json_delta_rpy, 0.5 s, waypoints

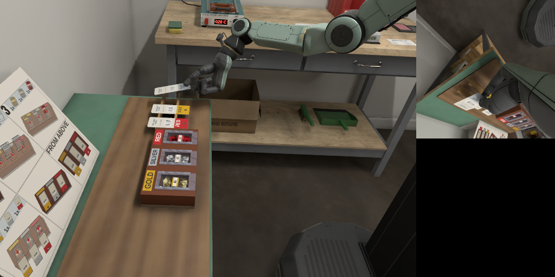R 717 -263 87, 90 38 -22, -30 16 -94, 0, tips 20 47 148, 22 62 150, 8 53 82, -13 50 73. Base. Camera 635 721 613, 0 -80 -61, -100 -4 5

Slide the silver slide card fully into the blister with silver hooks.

{"arm": {"position": {"x": -80.7, "y": 165.9, "z": 5.7}, "rotation": {"roll": -0.7, "pitch": -0.4, "yaw": -3.1}, "thumb": {"thumb_x": 1.0, "thumb_y": 4.0, "thumb_z": -1.0}, "index": {"index_x": 0.7, "index_y": -3.5, "index_z": -1.1}, "middle": {"middle_x": 0.0, "middle_y": -0.7, "middle_z": -0.2}, "ring": {"ring_x": 0.1, "ring_y": -0.6, "ring_z": -0.4}}, "base": {"forward": -0.1, "left": 0.0, "turn_left": 0.0}}
